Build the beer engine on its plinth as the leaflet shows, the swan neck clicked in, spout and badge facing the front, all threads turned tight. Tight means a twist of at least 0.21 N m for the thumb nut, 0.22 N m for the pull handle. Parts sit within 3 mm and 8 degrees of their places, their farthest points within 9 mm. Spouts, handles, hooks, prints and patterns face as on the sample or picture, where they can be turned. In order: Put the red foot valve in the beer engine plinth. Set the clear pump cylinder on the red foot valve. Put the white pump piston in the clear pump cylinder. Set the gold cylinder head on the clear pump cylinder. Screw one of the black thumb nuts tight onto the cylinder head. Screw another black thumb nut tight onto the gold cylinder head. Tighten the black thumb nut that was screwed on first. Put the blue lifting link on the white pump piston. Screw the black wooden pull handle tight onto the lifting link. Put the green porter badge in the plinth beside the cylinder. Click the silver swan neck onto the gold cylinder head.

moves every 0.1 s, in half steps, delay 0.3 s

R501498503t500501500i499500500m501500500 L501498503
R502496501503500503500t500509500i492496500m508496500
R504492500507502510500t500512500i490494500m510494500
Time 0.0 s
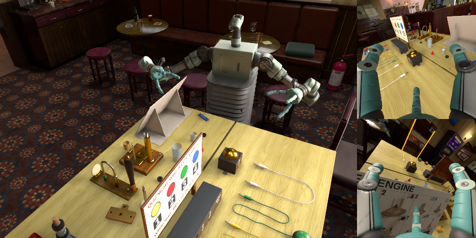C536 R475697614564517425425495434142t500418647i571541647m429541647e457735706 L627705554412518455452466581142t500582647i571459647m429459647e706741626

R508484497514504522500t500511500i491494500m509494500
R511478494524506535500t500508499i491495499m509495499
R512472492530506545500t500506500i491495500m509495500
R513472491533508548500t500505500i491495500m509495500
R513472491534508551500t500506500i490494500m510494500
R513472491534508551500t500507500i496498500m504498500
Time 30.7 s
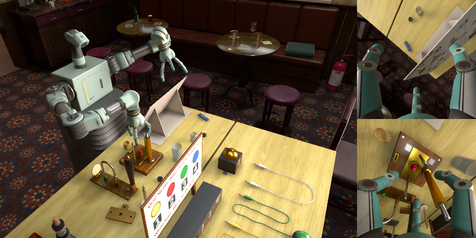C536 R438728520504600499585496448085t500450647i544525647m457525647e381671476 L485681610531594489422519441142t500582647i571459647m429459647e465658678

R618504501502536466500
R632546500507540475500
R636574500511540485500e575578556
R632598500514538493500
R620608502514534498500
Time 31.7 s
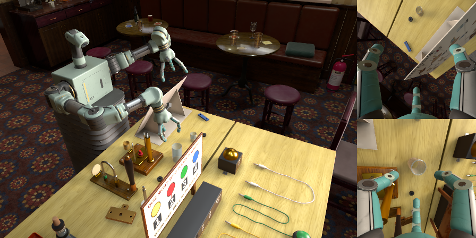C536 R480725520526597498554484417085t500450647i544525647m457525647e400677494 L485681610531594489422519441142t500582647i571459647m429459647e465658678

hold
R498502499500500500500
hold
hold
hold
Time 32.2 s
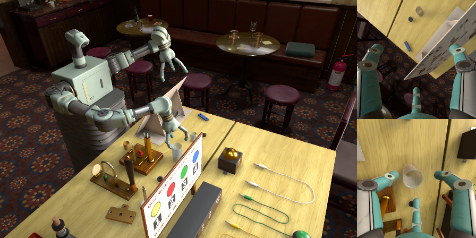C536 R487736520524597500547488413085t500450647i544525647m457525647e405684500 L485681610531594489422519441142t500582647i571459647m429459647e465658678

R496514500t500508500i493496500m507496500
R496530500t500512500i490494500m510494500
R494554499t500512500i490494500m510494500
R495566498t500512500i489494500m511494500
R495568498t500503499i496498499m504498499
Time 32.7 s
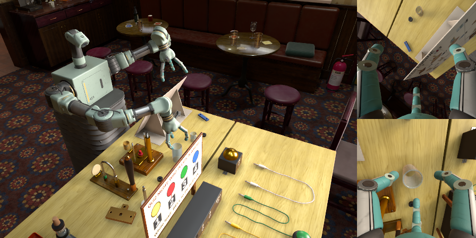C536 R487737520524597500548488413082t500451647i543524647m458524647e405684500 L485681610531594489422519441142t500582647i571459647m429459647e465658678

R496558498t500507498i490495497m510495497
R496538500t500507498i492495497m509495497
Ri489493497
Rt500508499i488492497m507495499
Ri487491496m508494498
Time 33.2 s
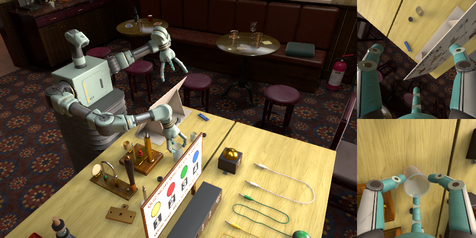C536 R487748520524597500547488413055t500465646i532519647m470517646e405691500 L485681610531594489422519441142t500582647i571459647m429459647e465658678

R496510500t500509498i486490496m509493498
Ri484490495m510492497
Rt500510497i483489495m511492497
Rt500511497i482488494m512491496
R494508499t500512497i481487494m513491496
R494494499t500513496i480486493m515490495
R493474501
R487436500500498500500i481487493e501472494
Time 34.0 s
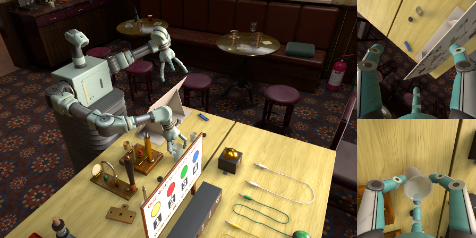C536 R487750520525597500547487413053t500467646i532519646m472517645e405692501 L485681610531594489422519441142t500582647i571459647m429459647e465658678

R478394499500494500500
R463360499500490500500
R447344500500486500500
R435338499500482500500
R426338499500480500500
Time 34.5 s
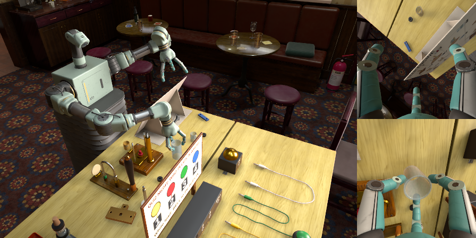C536 R486740520524597500549488414052t500466646i531518646m472516646e404688499 L485681610531594489422519441142t500582647i571459647m429459647e465658678

R419340499499476502500i482487494m516492495
R411346497501474503500e450408466
R398354498501470503500e440418462
R385370496502468501500
R374400498500464500500
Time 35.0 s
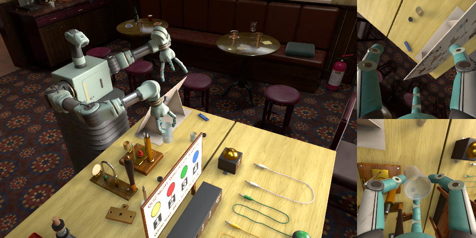C536 R475713520524597502558487420052t500466646i531518646m472517646e397669491 L485681610531594489422519441142t500582647i571459647m429459647e465658678

R370438496500464500500
R381498496500466500500
R399550496502470501500
R425592497502478501500
R446612498502484501500
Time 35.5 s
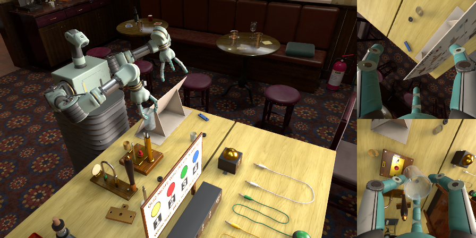C536 R451689520523597508576487436052t500466646i531518647m472517646e383655481 L485681610531594489422519441142t500582647i571459647m429459647e465658678

R463620499500490500500e478588470
R473620501500494500500e484590477
R482616501500496500500
R486610502
R491606500500498500500
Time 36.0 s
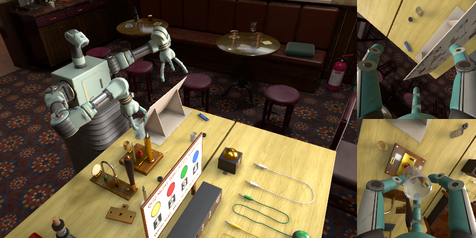C536 R438707519522597511584488447052t500466646i531518647m472517646e372667471 L485681610531594489422519441142t500582647i571459647m429459647e465658678

R493600501500498500500
R496586500i482486493m515493495
R496566500
R496540500
hold
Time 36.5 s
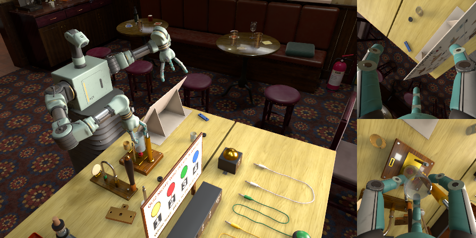C536 R436729519521597512585488448052t500466646i531518647m472517646e370682469 L485681610531594489422519441142t500582647i571459647m429459647e465658678

hold
hold
Rt501514496i482487493m514492495
hold
hold
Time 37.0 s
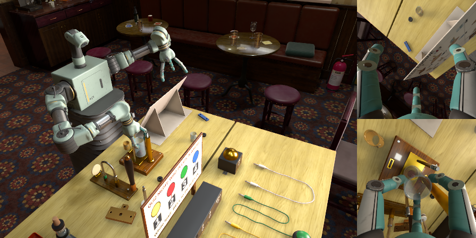C536 R436736520521597512585488448053t500466646i532518647m472517646e369687469 L485681610531594489422519441142t500582647i571459647m429459647e465658678

R498502499499500502500
R498506499
R498512499
R498514499t501514496m513492496
R498512499
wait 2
R497498501
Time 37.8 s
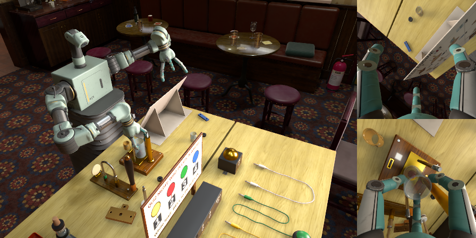C536 R436738519520597511585488448053t500466646i531518647m472517646e369688469 L485681610531594489422519441142t500582647i571459647m429459647e465658678

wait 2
Rt500507498i490494497m507496498
Rt500500499i499500500m501500500
Rt500499500i501501500m499501500
Rt500498500i502501500m498501500
Rt500497500i503501500m497502500
Rt500495500i504502500m494503500
hold
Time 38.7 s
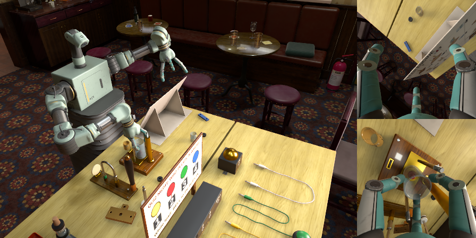C536 R436739519520597511585488448056t500464646i533519647m471517647e369689469 L485681610531594489422519441142t500582647i571459647m429459647e465658678

Ri501501500
hold
hold
hold
hold
R498490499
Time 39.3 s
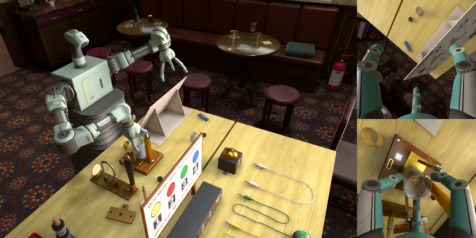C536 R436739519520597511585488448067t500459646i536521647m465521647e369689469 L485681610531594489422519441142t500582647i571459647m429459647e465658678

R498478499
R498450499498500499500
R499418497
R500386489496504498500e511434505
R503362479495508498500
R506354459491514496500
R509360436485522493500
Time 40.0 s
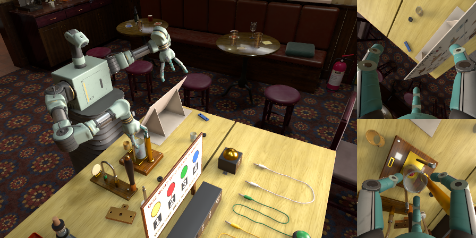C536 R436733519521597511585488448067t500459646i536521647m465521647e370685469 L485681610531594489422519441142t500582647i571459647m429459647e465658678

R514386405480532491500
R520420379475540487500
R524456359476546485500
R527484348482548485500
R529506344490548489500
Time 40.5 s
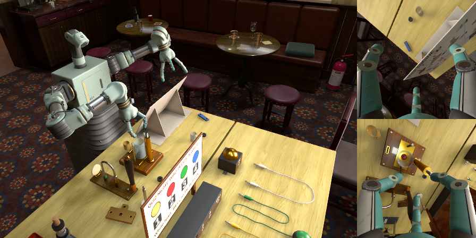C536 R438708510524597502579482441067t500459646i536521647m465521647e368667469 L485681610531594489422519441142t500582647i571459647m429459647e465658678

R530522342499548493500
R529538344504546500500e508534497
R528552346512546508500
R527564354516542514500
R526574365517540516500
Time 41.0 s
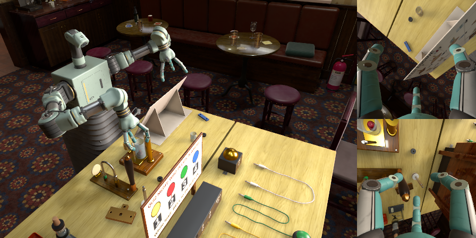C536 R445705477529594483552470420067t500459646i536521647m465521647e362664467 L485681610531594489422519441142t500582647i571459647m429459647e465658678

R523584385515534516500
R517594409512528512500
R511588437507520510500
R506574463504512506500
R501550483
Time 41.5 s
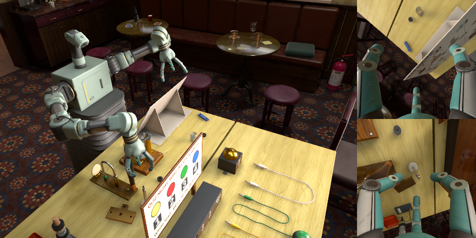C536 R450718450515598487530483406067t500459646i536521647m465521647e370670470 L485681610531594489422519441142t500582647i571459647m429459647e465658678

hold
hold
hold
hold
hold
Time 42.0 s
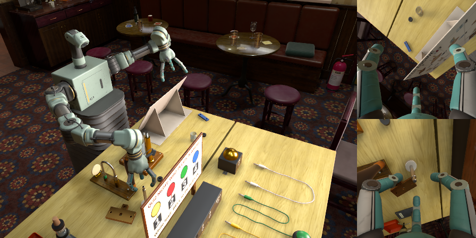C536 R451731444511599489524487404067t500459646i536521647m465521647e378677473 L485681610531594489422519441142t500582647i571459647m429459647e465658678

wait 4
R497510503t500505500i495498500m504497500
R497526503
R497548503t500505500i495497500m504497500
R497560503t500505500i495497500m504498500
R495562502t500505500i495497500m504498500
R494552504t500505500i495497500m504498500
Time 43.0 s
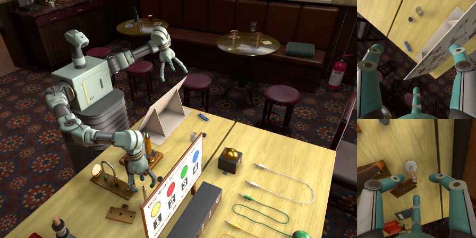C536 R451733444511599489524486404059t500463646i533519647m468518647e377678473 L485681610531594489422519441142t500582647i571459647m429459647e465658678

R495534502t500505500i495497500m504498500
Rt500505500i495497500m504498500
Rt500505500i495497500m504498500
Rt500505500i495497500m504498500
R497498503t500505500i495497500m504498500
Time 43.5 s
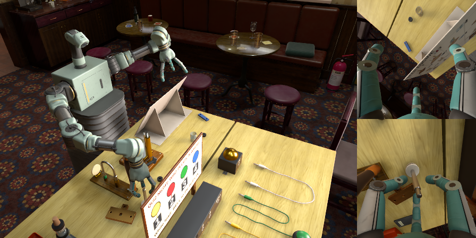C536 R451743444511599489524486404046t500470646i526515647m473516647e377684473 L485681610531594489422519441142t500582647i571459647m429459647e465658678

Rt500505500i495497500m504498500
Rt500505500i495497500m504497500
Rt500505500i495497500m504497500
Rt500505500i495497500m504497500
Rt500505500i495497500m504498500
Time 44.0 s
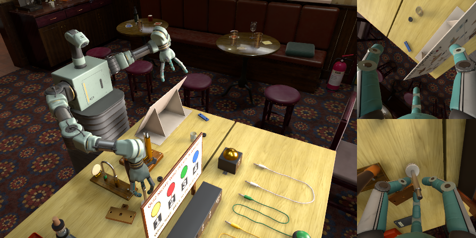C536 R451744444511599489524486404029t500479646i518511647m479512647e377685473 L485681610531594489422519441142t500582647i571459647m429459647e465658678

Rt500505500i495497499m505498500
Rt500505500i495497499m505498500
Rt500505500i495497500m505497500
Rt500499500i500499500m505497500
Rt500502499i497498498m502498499
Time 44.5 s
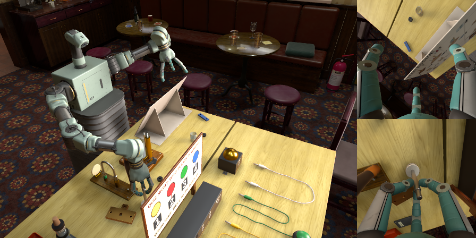C536 R451744444511599489524486404014t500486647i512507647m485509647e377685473 L485681610531594489422519441142t500582647i571459647m429459647e465658678

R497498501t500506497i492495495m506496496
Rt500506497i493497496m504498497
Rt500505498i494497497
hold
Ri495496497
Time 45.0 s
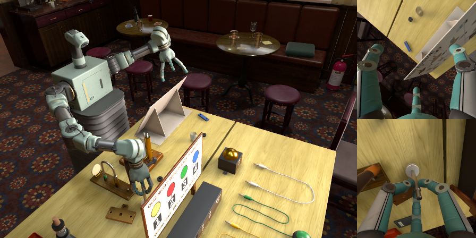C536 R451744444511599489524486404010t500487647i511506647m487507647e377685473 L485681610531594489422519441142t500582647i571459647m429459647e465658678

R497494501t500505497i493495496m506496496
R497482501t500510495i488492492m512493493
R497464503t500515492i482488488m518489489
R498430505i482489488
R497398507
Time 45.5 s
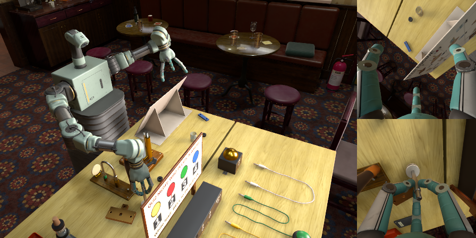C536 R451744444511599489524486404010t500488646i510506647m487507646e377685473 L485681610531594489422519441142t500582647i571459647m429459647e465658678

R493366515t500516491i481489487m519489488
R492348523t500518490i479487485m521488486e506418511
R489340539502500501500t500520488i476486482m523487483e507418514
R487340553502498501500i475485481m524486482e503414517
R484348574t500520488
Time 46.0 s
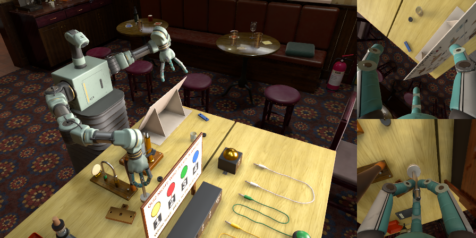C536 R451728445511599488524486404008t500489646i509506646m488507646e377677473 L485681610531594489422519441142t500582647i571459647m429459647e465658678

R479360589501496503500i476485481m524486483
R475374607503496503500
R474386620
R472406634505496504500
R469426646
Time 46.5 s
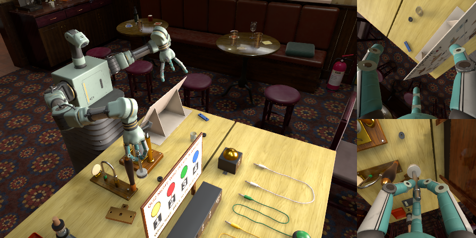C536 R448699457511599489526487404007t500489646i509505646m488507646e375660474 L485681610531594489422519441142t500582647i571459647m429459647e465658678

R467454654505494504500
R465480660e513494510
R466512656505494504500
R467540650
R469564635505496504500
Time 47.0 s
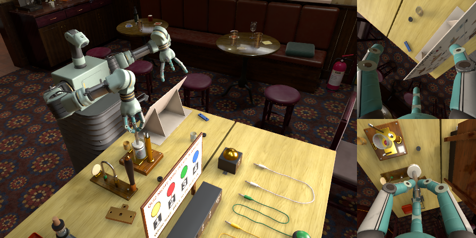C536 R443683484509599492529489405007t500489646i509505646m488507646e372648477 L485681610531594489422519441142t500582647i571459647m429459647e465658678

R471578621504496502500
R477588599504496502500
R481590575e537578501
R487578549504498502500
R492562527
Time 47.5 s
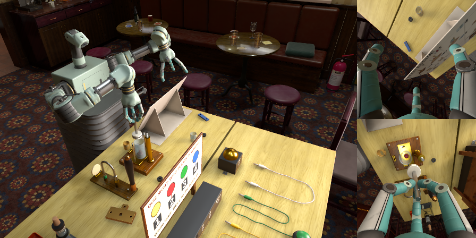C536 R438693512507600493532492406007t500489646i509505646m488507646e377653478 L485681610531594489422519441142t500582647i571459647m429459647e465658678

R495536511
hold
hold
hold
hold
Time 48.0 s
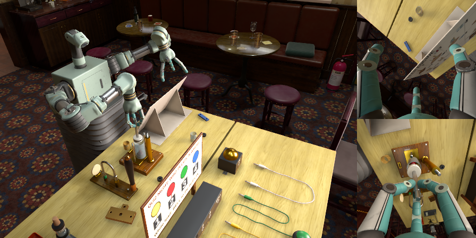C536 R437707520506600495533493406007t500489646i509505646m488507646e382665478 L485681610531594489422519441142t500582647i571459647m429459647e465658678

hold
hold
R496498498m523485483
hold
R496498498
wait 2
R498504499499500497500
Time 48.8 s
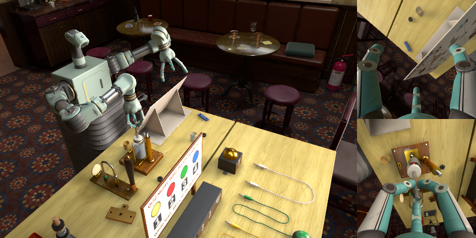C536 R436707520506600495533494406007t500489646i509505646m488507646e382666478 L485681610531594489422519441142t500582647i571459647m429459647e465658678

R498512499
R498520499
R498526499501500498500
R498532499
R497538501
R497544501
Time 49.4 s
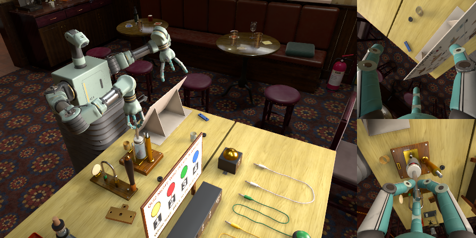C536 R437709520507600495533493406007t500489646i509505646m488507646e382667477 L485681610531594489422519441142t500582647i571459647m429459647e465658678

R496548498
R496550498
R496550498
R496548498
R496544498
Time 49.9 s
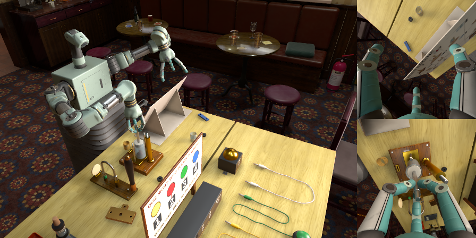C536 R437716520508600495533493406007t500489646i509505646m488507646e382672477 L485681610531594489422519441142t500582647i571459647m429459647e465658678

R498538499
R498530499
R496522498
hold
hold
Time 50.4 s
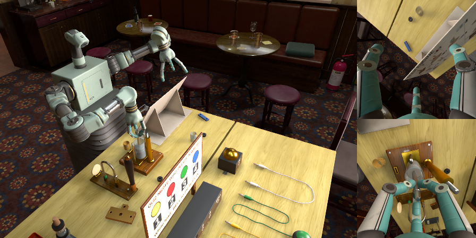C536 R437724520508600495533493406007t500489646i509505646m488507646e381677476 L485681610531594489422519441142t500582647i571459647m429459647e465658678

Rt500521487i477485482
hold
hold
R498498499
hold
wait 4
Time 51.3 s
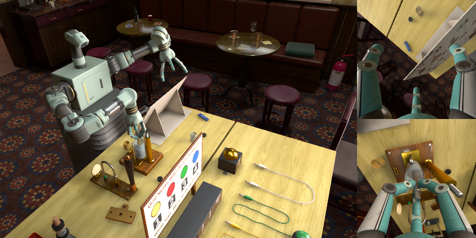C536 R437726520508600495533493406007t500489646i509505646m488507646e381679476 L485681610531594489422519441142t500582647i571459647m429459647e465658678

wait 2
Rt500515492i483489489m517489490
R496502498t500504498i495497497m505497497
R496504500t500499500i501500500m499500500
R496506498t500498500i502501500m498501500
Rt500497500i502501500m497501500
Rt500495500i504502500m497502500
Rt500486500i513507500m489506500
R497498501t500480500i519511500m482510500
Rt500475500i523513500m477513500
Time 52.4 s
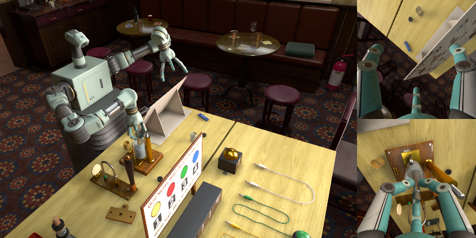C536 R437727520507600495533493406014t500485646i512507646m485508646e381679476 L485681610531594489422519441142t500582647i571459647m429459647e465658678

Rt500474500i524514500m476514500
Rt500474500i524514500m476514500
Rt500474500i525514500m474516500
Rt500477500i521512500m471519498
Rm484510499
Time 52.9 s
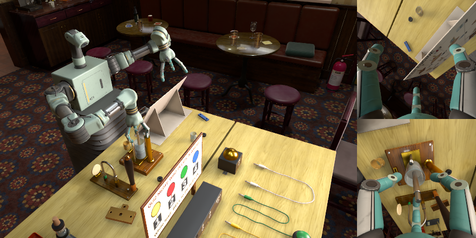C536 R437727520507600495533493406077t500452647i539523647m460522646e381679476 L485681610531594489422519441142t500582647i571459647m429459647e465658678

Rm497502499
Rm504498501
hold
hold
Rm501499500
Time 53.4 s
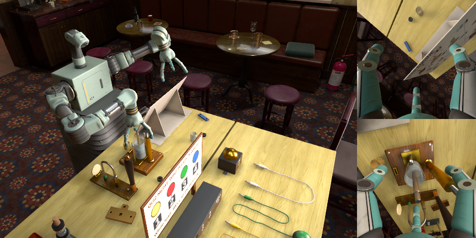C536 R437727520507600495533493406134t500426647i564537647m433539646e381679476 L485681610531594489422519441142t500582647i571459647m429459647e465658678

hold
R496494498
R495484498
R489470491498502499500
R471454472497506497500
R447444447498512495500
R418440419497518492500
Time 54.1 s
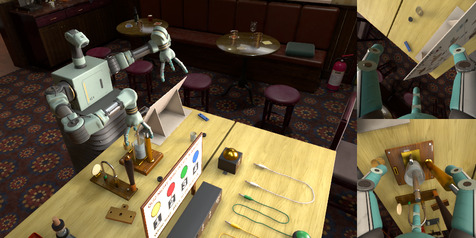C536 R436726520507600495533493406132t500425647i564537647m436537647e381679476 L485681610531594489422519441142t500582647i571459647m429459647e465658678

R397440394496524489500e371472437
R380442373496530489500i486505504e347482435
R378450363497530488500i483503505
R396466356497530492500i495501501
R422484353498532495500i499501500
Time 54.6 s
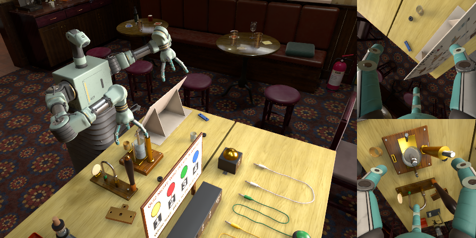C536 R426715508511599492525489404137t500425647i572536645m436537647e369672469 L486682611531595489422519440142t500582647i571459647m429459647e465658678

R448510344498532499500
R472530340501532503500i501500500
R496552340504530506500
R518570344507528508500
R537584352509526509500
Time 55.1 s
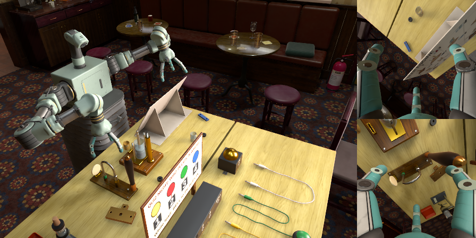C536 R408711478514598488503488401132t500425647i564538647m436537647e339672460 L485681610531594489422519441142t500582647i571459647m429459647e465658678

R550594360511524509500
R555602374511522509500
R554608386511520509500
R547616405509516509500
R539622423507514508500
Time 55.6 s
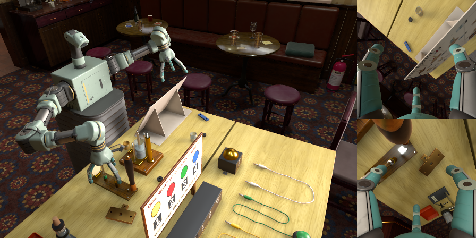C536 R413726448507600493485494401133t500425647i564538647m436537647e338677460 L485681609531594489422519441142t500582647i571459647m429459647e465658678

R527626444
R518622464503506503500
R511602481
R507576494500502500500
R503544499
